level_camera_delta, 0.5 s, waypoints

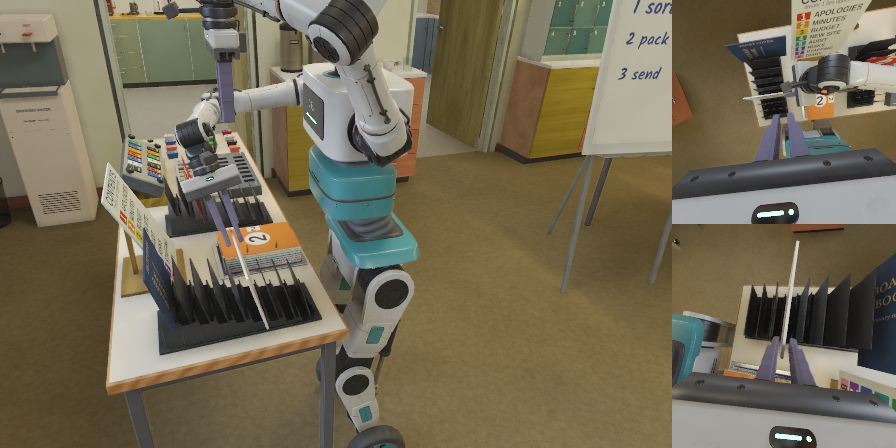R -228 575 948, 34 89 -29, -91 24 -33, 18. L -214 273 939, 0 100 -1, -35 0 94, 14. Base. Camera 1540, 1 49 87, 100 -3 0

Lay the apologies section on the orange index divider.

R500502500500500500482 L500500500500500500500 B500500500
